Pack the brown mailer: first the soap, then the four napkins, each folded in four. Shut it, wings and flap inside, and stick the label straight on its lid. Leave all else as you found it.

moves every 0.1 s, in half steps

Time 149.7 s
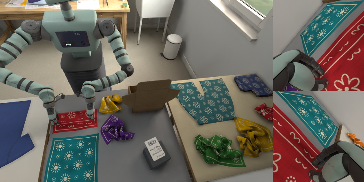C553 R380725350500600500518500402010t514529603i518550604m504553605e311649391 L433725360500600499481501598011t513472603i518449604m503447605e489680429

R499512504t499496502i500504501m500501501 L499512504t499504501i500497501m500500501
R499510504t499497501 L499510504m500498501
R501506502 L499506503t499510503
R501502502
L501498502
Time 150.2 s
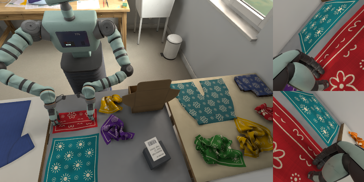C553 R380728350500600500518500402015t513525605i518553605m504553605e311651392 L433728361500600500481500598015t513474604i518447605m503447605e489681429

hold
Li500499500
hold
Rt500498500i500503500m500503500 Lt500503500i500495500m500497500
R502498499t500492500i500510500m500510500 L501498497t500509500i500488500m500490500
R501498496t500487500i500518500m499517500 L501498496t500514500i500481500m501482500
R501498496t500482500i500524499m499524499 L501498496t500517500i500475498m501476499
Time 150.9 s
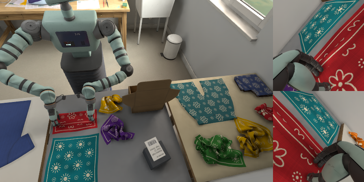C553 R380728350500600500518500402029t512519605i518561605m503561605e311651392 L433728360500600499481501598031t513482604i518438605m503438605e489681429

R501498496t500481500i500528497m500527497 L501498496t500519500i500473497m501472498
R502498495t500481500i500529495m500529495 L501498496t500518500i500475496m501472496
R502498495i500512499m500523496 L502498495t500514500i500492500m500478496
R501498496t500491499i500499502m500503501 L503498497t500510499i500503502m499497500
R499496496t500495499i500491503m500492503 L501498497t500506499m499509503
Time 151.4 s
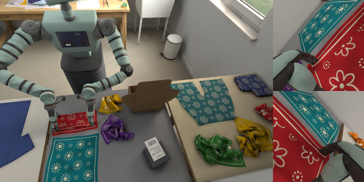C553 R381728348500600500518500402080t512497605i518592602m503596601e312651391 L433728359500600500481500598081t513504605i518410603m504404601e488680428

R501496497t500499500i500492503m500492504 L501496497t500504499i500505502m499512504
R501498496t500506501i500492501m500494502 L501496496
R501498496t500512502i500491502m500496502 L501498496t500499500
R501496496t501514502i500491501m500495501 L501498496t500497501
R501498496t500509501i500494501 L501496496m500501500
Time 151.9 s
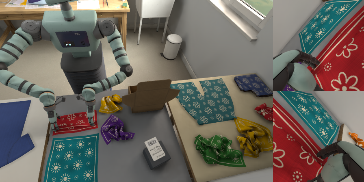C553 R381728346500600500518500402066t513503606i517578606m503584606e312651391 L434728357500600499481501598078t513507604i518417605m503416605e488680428

R501500496t500503500i500498500m500499500 L501496496
R501498497t500499500i500501500 L501498496
R501498497t500497499i500503499 L501498496
R501500496t500496499 L501496496t500499500
R502498495t500496499i500503499m500501499 L501498496
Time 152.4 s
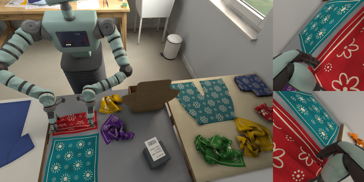C553 R381728345500600500518500402065t513503606i517577606m503583606e313651391 L434728355500600500481500598077t513506605i518416605m503416605e487680427

R502498495 L501498496
R501498496i500501500 L502496495
R501498496 L502498495
R501498496t500499500 L501498497
hold
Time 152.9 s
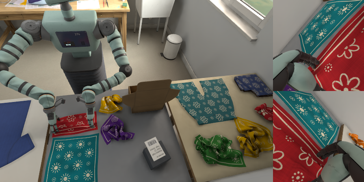C553 R382728343500600500518500402069t512500605i517579606m503584605e314651390 L434728354500600500481500598076t513505605i518416605m503417605e486679426

hold
Ri500501500
hold
Lt500503500i500497500m500497500
R500498500t500497500i500503500m500501501 L501498497t500507498i500494499m500494500
R501498497t500493499i500507499m500504500 Lt500506498m500494500
R501498496t500491498i500509498m500505500 L501496497t500503499m500494500
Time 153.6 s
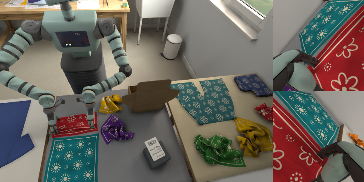C553 R382728342500600500518500402077t512495605i518584605m503586605e314651390 L434728353500600499481501598081t513511603i518412604m503411605e486679426

R501498496t500492498i500508498 L501496496
R501496497t500496499m500503500 L501498496
R501496497i500502500m501503500 L501496497m500501500
L500496500
Rm501500500
